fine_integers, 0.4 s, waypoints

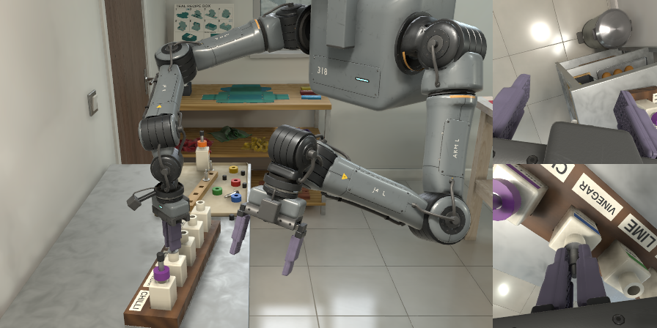R 496 -141 1003, 0 -1 -100, 8 -100 1, 11. L 490 220 1142, 33 1 -94, 50 -85 17, 94. Camera 967 874 1640, -52 -77 -36, -82 57 -1
49623,-14092,100328,31311,1232,-67,1128,48963,21984,114231,29031,8282,4990,9400

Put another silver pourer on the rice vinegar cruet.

49625,-14093,100328,31313,1230,-72,2728,48967,21985,114233,29029,8283,4989,9400
